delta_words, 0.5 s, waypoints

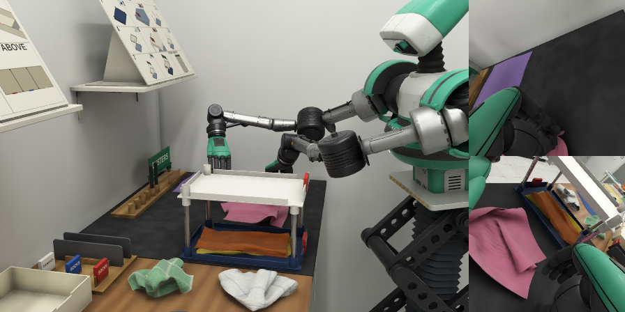R -36 457 1487, 0 100 1, 17 1 -98, 41, tips 15 19 125, 21 75 126, 4 75 125, -12 76 122, -28 78 109. L 161 513 1512, 0 100 0, 33 0 -94, 0, tips 14 -35 123, 24 -44 124, 3 -45 125, -13 -47 122, -28 -49 110. Base. Camera 556, 0 25 97, 100 0 0

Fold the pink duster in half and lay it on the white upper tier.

R right 5 down 36 near 15 tipaway 0 open 1t500500500i500501500m500500500r500501500l500500500 L right 0t503483493i496508497m501505497l500500500 B500500500
